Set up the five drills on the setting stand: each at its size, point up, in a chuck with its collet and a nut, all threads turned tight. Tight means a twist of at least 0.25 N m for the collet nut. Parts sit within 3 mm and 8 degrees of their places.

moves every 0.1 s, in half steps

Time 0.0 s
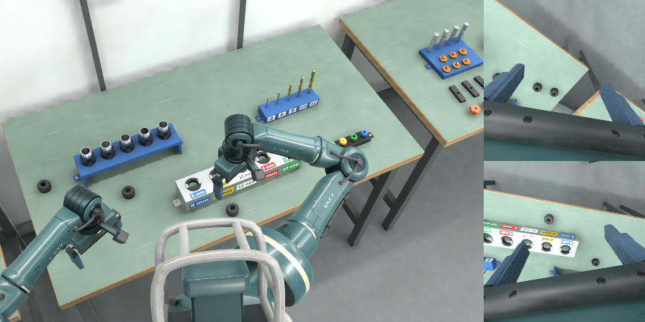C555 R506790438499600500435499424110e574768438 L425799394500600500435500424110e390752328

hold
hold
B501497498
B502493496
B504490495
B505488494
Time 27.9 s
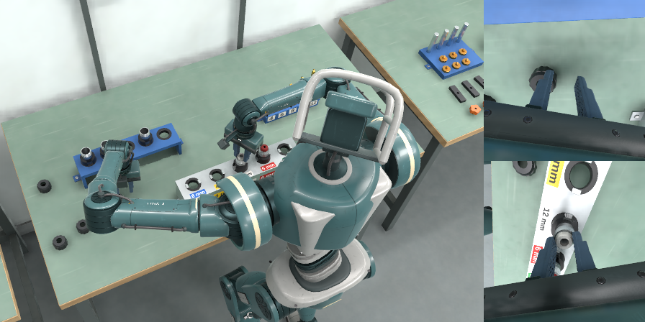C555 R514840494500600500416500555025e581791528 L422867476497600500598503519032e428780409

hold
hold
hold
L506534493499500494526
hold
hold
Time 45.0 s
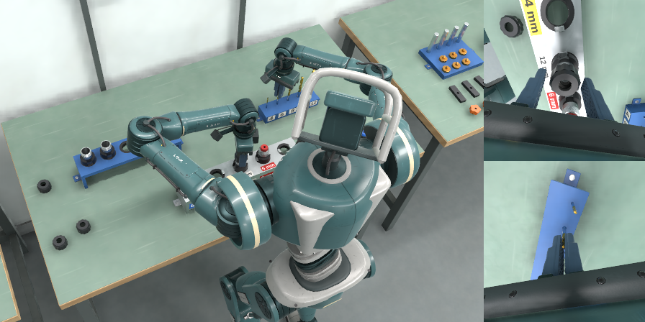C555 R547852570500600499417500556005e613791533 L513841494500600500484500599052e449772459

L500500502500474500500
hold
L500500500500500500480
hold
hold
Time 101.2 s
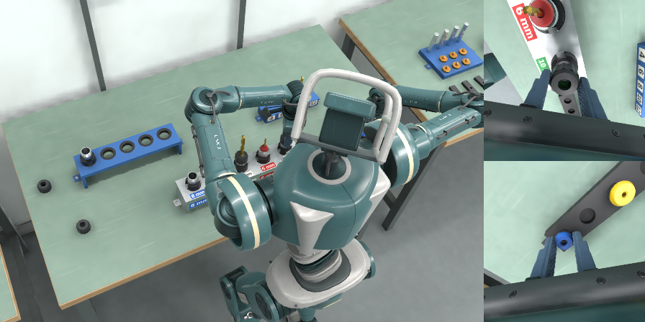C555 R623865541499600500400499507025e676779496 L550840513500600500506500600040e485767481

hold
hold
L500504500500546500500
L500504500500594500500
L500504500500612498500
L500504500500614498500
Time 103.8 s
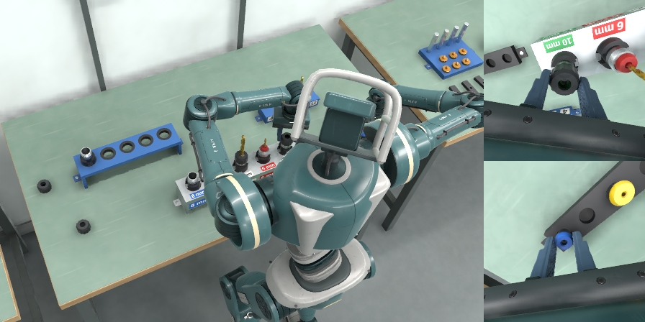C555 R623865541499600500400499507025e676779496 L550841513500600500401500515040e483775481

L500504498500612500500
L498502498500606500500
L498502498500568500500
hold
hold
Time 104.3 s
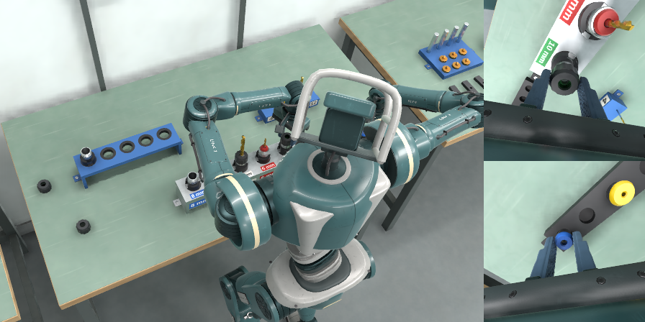C555 R623865541499600500400499507025e676779496 L550841513500600501428500569040e483775481

hold
R500484500 L498504500500500502510
R500466500 L498500500500500502514
R500448500 L498482500
R500438500 L500458500
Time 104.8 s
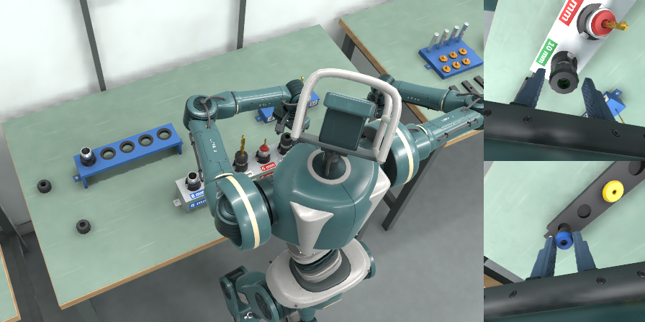C555 R623856541499600500400499507025e677778494 L550838513500600500428499569054e483775481

R500436502 L500436500
R498446500 L500422500
R500468500 L500406500
L500398500
L500410502e506448493
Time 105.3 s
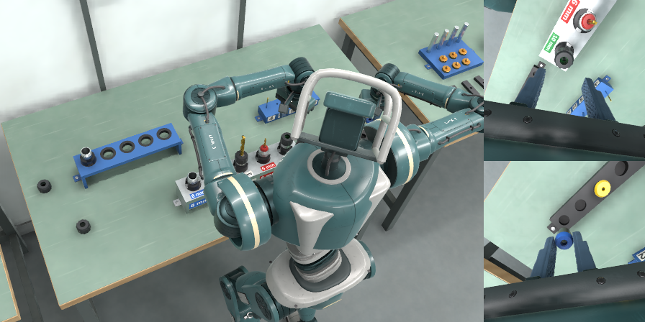C555 R623847541499600500400499507025e679777491 L550815513500600501428499569054e483763480

L500430502
L500462500
L500488500
L500500500
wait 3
B500501500
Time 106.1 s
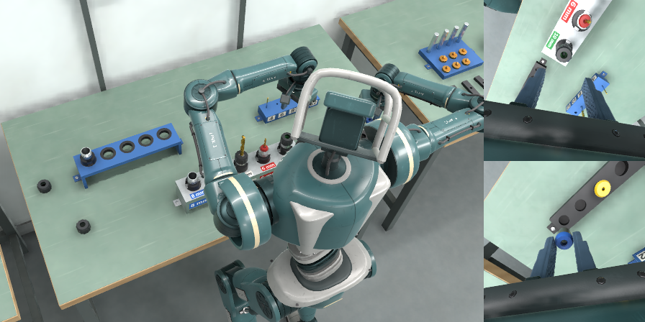C555 R623847541499600500400499507025e678777491 L550808513500600500428500569054e483758479

B500504500
B500510500
B500516500
B501521500
B501526500
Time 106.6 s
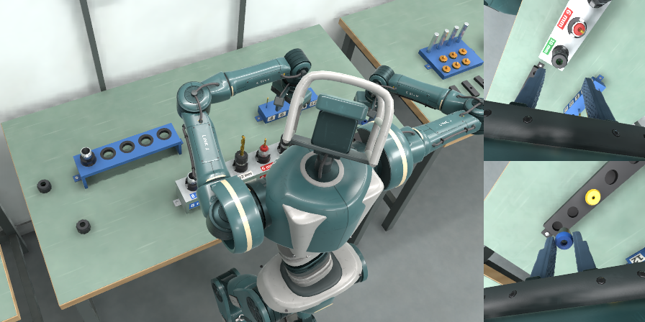C555 R617847538499600500400499507025e673777489 L545808510500600500428499569054e478758476

B501530500
B500532500
B500534500
B500536500
B501537500
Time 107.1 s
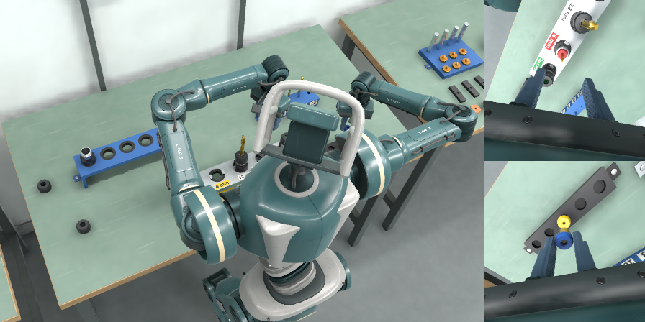C555 R602847531499600500400499507025e657777481 L529808503500600500428499569054e462758469

B501537500
B501536500
B500534500
B500531500
B500528500
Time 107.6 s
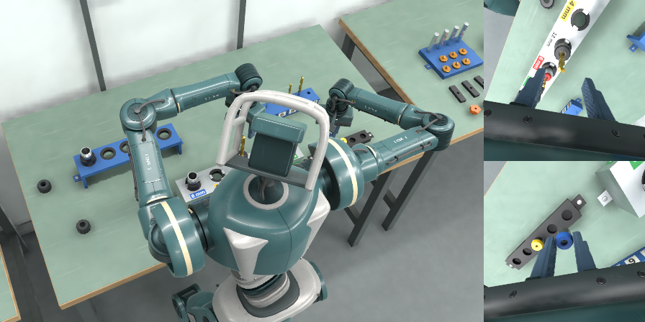C555 R584847523499600500400499507025e640777473 L511808495500600500428500569054e445758461

B501524500
B501519501
B500514501
B500509500
hold
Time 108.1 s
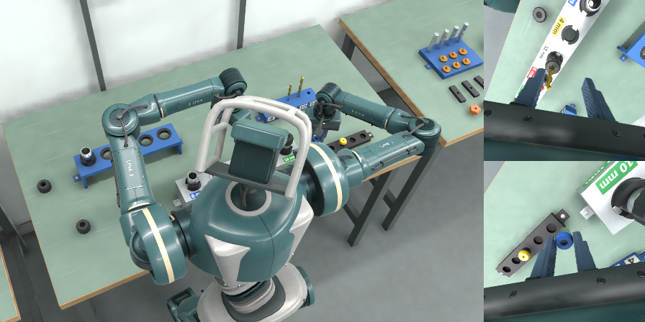C555 R576847519499600500400499506025e631777469 L503808491500600500427500569054e436758457

hold
hold
hold
hold
hold
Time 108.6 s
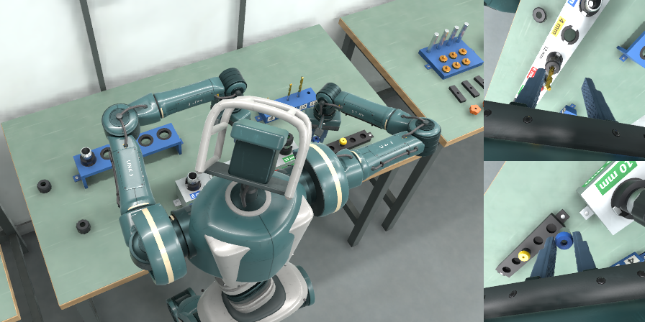C555 R576847519499600500400499506025e631777469 L503808491500600500427500569054e436758457

hold
R483474492500510500500 L471502502500486500496
R462446485500520500500 L440504503500470500500
R445426480500524500500 L413512503500464500500
R440420474500524500500 L405520504500464500500
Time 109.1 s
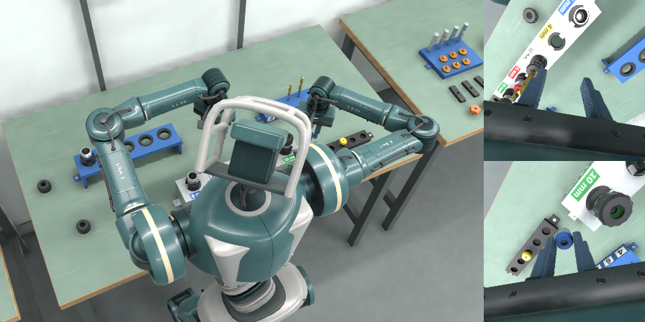C555 R567835515499600500402499520025e630776471 L489810492500600501415499553050e427759454

R435420471500522500500 L401524505500464500500
R427424469498522500500 L399526504500464500500
R419436468498524500500 L399526504500464500500
R412446464498524500500 L401528505500464500500
R410450462500524500500e437482570 L401526505500464500500
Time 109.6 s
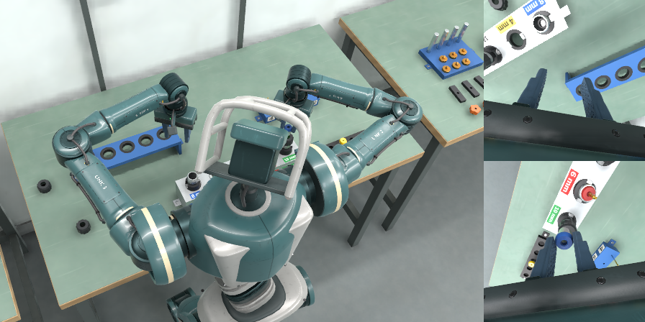C555 R546817506500600500409500540025e620775486 L462817493500600501402500521050e409763443

R410450462500524502500e428474568 L401526505500464500500
R410450462500524502500e422472565 L401526505500464502500
R408450461500524500500e410468564 L401526505500464502500
R408452461500524500500e404464556 L401526505500464500500
R406460461500524502500e402462546 L401528505500464500500
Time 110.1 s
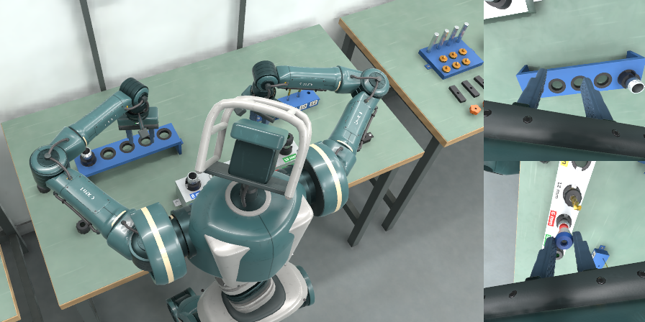C555 R522804496500600501419500559025e598767503 L435824494500600501401500488050e397767431

R407484459500522502500e402470538 L401528505500464500500
R407510459500522500500 L401526505500464500500
R412540462498524500500 L401526505500464500500
R418560465500524502500 L401528505500464500500
R421568466500524502500 L401528505500464502500e490506481
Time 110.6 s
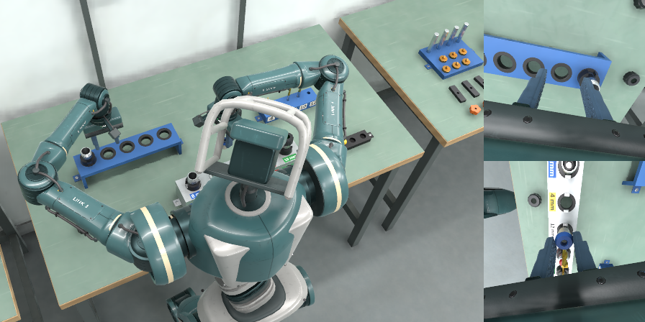C555 R498812485500600500434500575025e571764511 L409831495501600500411501455050e391772423

R422570464500522502500 L405530505500464502500
R421570466500522502500e410522500 L419530505502464500500
R425568467500524502500 L440528501502466500500
R437560472500524500500 L469518501500480500500
R453548479500522500500
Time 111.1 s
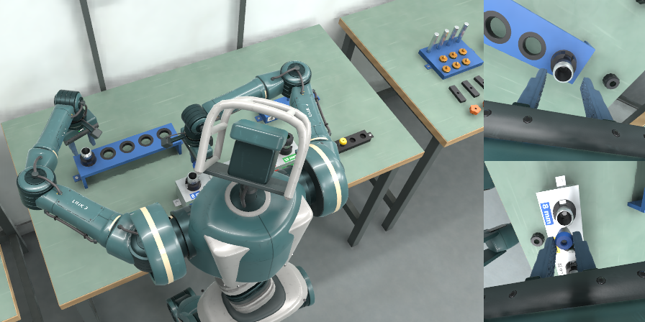C555 R479829477501600500452501588025e547770511 L393838496501600500425501434050e390774421

R474526490 L502500500500500502500
R492508498502504502500
R500500500 L500498500
hold
L500502500
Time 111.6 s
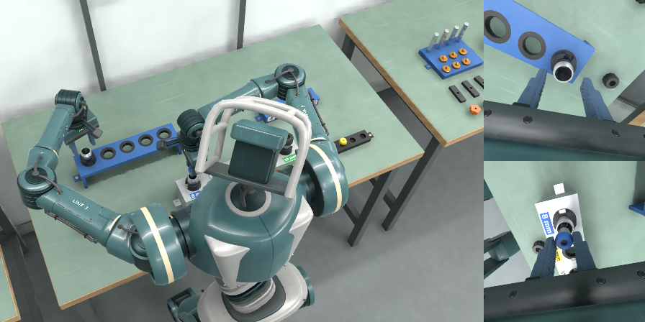C555 R477832476500600501455499589025e544772510 L393837496500600500425500434050e390774421

R502506502 L502516502
R502512502 L502530502
R500516502 L502536502
R500518500 L500532500
R500528498 L500526500
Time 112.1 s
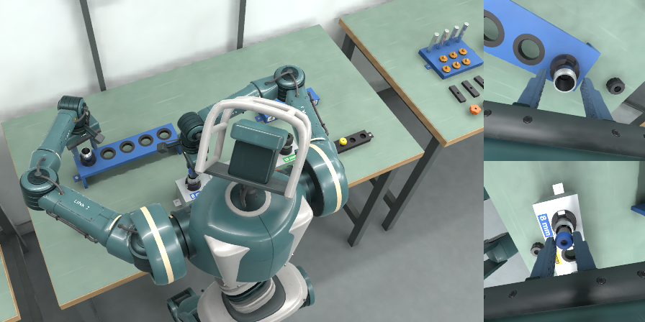C555 R477836476500600501455499589025e544774511 L393845496500600500425500434050e390777422

R500538498 L500520500500500500472
R500530500 L500512500
R500514500 L498506500
R500504500
L500502500
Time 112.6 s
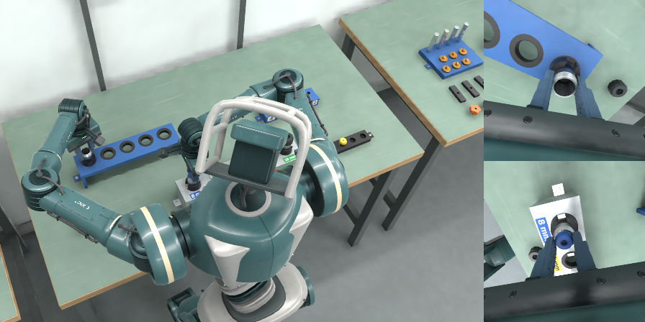C555 R477841476500600501455499589025e543777511 L393847496500600500425500434030e391779423

R502502500498500498500
hold
hold
hold
R500504500500500500510
R500504500500500500508
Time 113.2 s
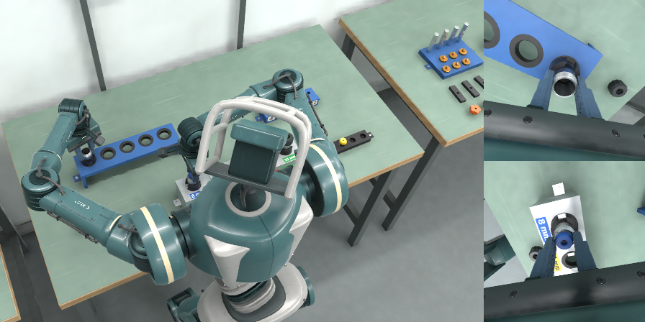C555 R477841476500600500455500589030e543777511 L393847496500600500425500434030e391779423

hold
hold
R500494500500500500506 L500494500
R500486500500498500500 L500478500
R500478500500496500500 L500456500500494500500
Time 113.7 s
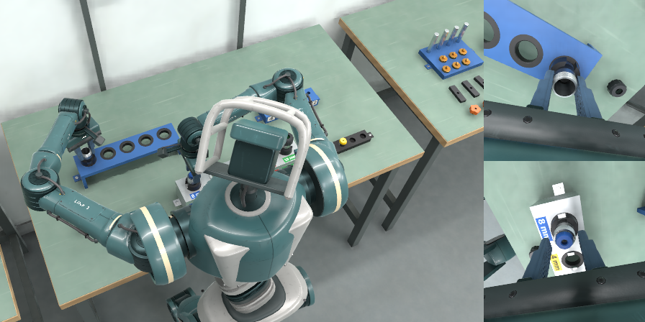C555 R477840476500600500455500589039e543777511 L393846496500600500425500434030e391778422

R500470500500494500500 L500438500500482500500
R510464512500494500486 L500424502500472500500
R527456535 L500416502500470500500
R545460555500496500500 L516420500500470500500
R558474570500496500500 L544434495500470500500
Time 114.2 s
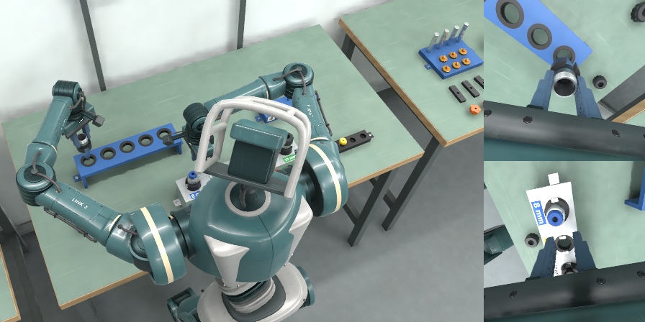C555 R482830483500600500451500587025e552772512 L394827496500600500442500418030e390770421

R565488578500496498500 L569454493500470500500
R566496580500496500500 L588472491500470500500
R566500580500494500500 L599486489500470500500
R568500583 L603492490500470500500e511482515
R566500582500496498500 L603494490500470500500
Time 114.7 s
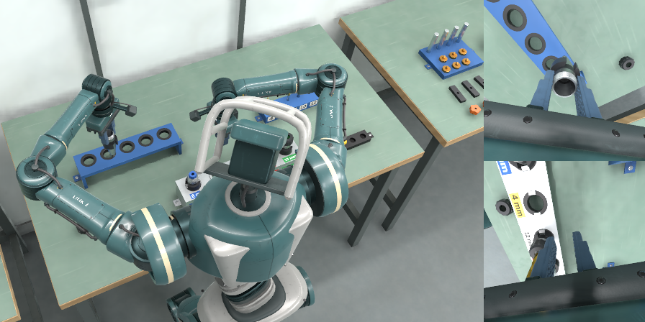C555 R500828504500600500447500585025e575772511 L417820494500600500467500406030e392766423

R566500580500496498500 L603496488500470500500
R566500580500496498500 L601496490500470498500
R566500582502496500500e553498483 L601496490500470498500
R566500582502496500500e549496482 L603496488500470500500
R566500580500494500500 L603496488500470500500
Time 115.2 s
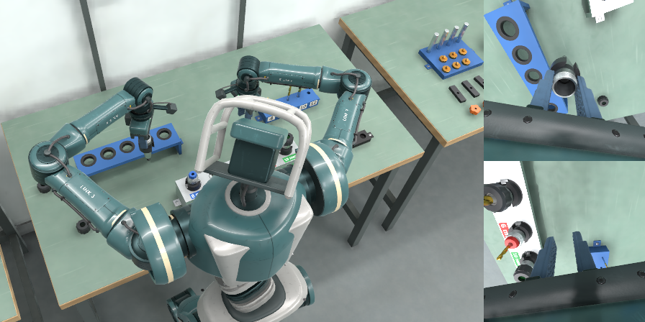C555 R517828526500600500444500583025e590772507 L444820491500600500494500400030e398763432

R566500580 L601496488500470500500
R566498582500496498500 L601496490500468498500
R568498581502496498500 L601496488500468498500
R566500580502496498500 L601496488500470500500
R566500580500494500500 L603498490500470500500
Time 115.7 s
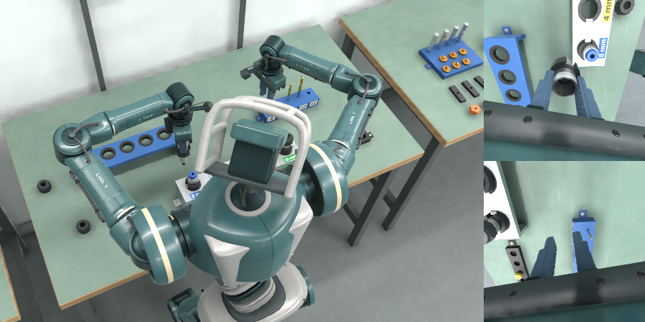C555 R535828548500600500440500580025e597773504 L471820488500600500522500403030e411760444

R566500580500494500500 L603502490500470500500e566486543
R566500580500496498500 L592514490500470498500e565494539
R566504580500496498500 L578532491500470500500e558506533
R559518575502496498500 L553554493500470500500
R551534565502496498500 L525578497500470498500
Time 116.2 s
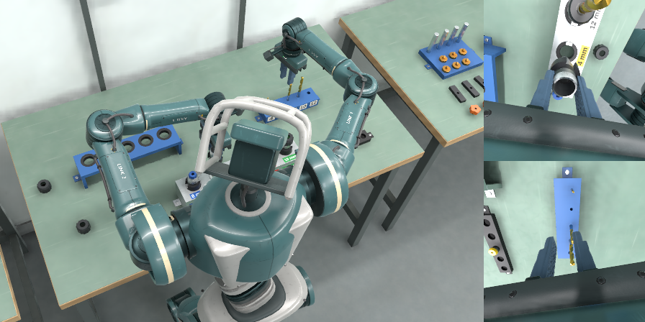C555 R553830569500600499437501578025e593775506 L494827486500600500548500412030e427761454

R535542545500494498500 L504586499500470498500
R514538521500494500500 L498578498500470500500
R501528504502496500500 L498552498500478500500
L500522498500490500500
hold
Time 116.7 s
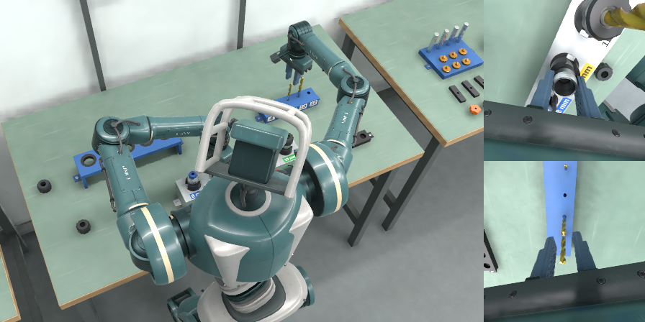C555 R557838575500600499434500575025e590778507 L495844485500600500566500425030e428770456

hold
hold
R498516498 L500504498
R497530497 L502510498502500502500
R498534498 L502510502
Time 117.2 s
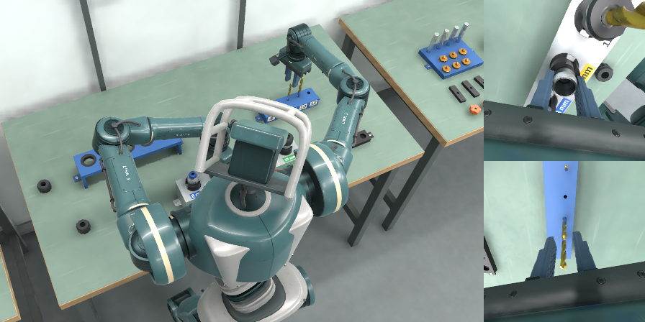C555 R557841575500600500434500575025e590779507 L495846485499600501566501425030e429770456

R500528500 L498504508
R500522500500500502500 L497504503
R498516500500500502475 L498504500
R500510500 L500504498
R500506500
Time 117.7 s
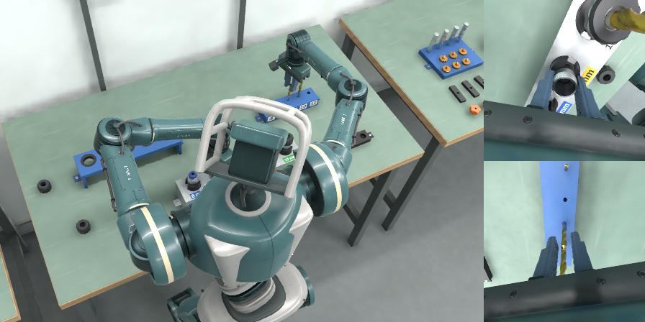C555 R557846575499600499434500575016e589782507 L495847486499600501566501425030e429771457

hold
hold
hold
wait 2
L500500500500500500510
L500500500500500500508
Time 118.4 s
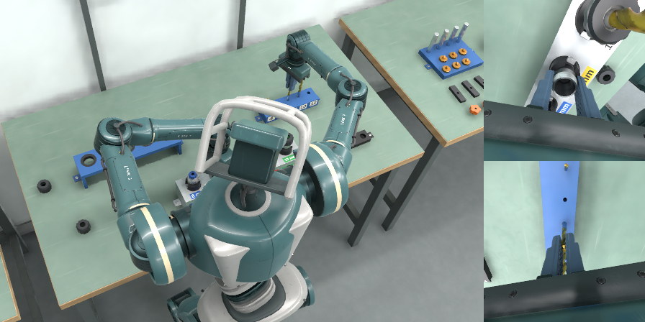C555 R557847575499600500434500575007e589782507 L495847486499600501566502425034e429771457

hold
hold
R500492500 L500494500500500500506
R500476500 L500482500
R500458500500496500500 L498466500500494500500
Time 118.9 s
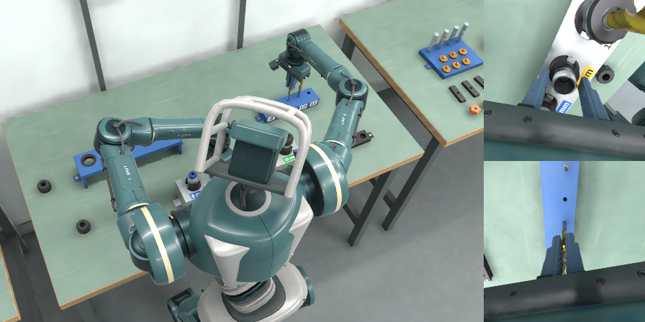C555 R557844575499600500434500575007e589781507 L495846486499600501566501425044e429770457

R500442500500486500500 L498454500500484500500
R488438489500480500500e511468498 L484452500500476500514
R471444465500480500500 L453458500500474500500
R451454442498478500500 L423474497500476500500
R440464429498478500500 L404494497500476500500
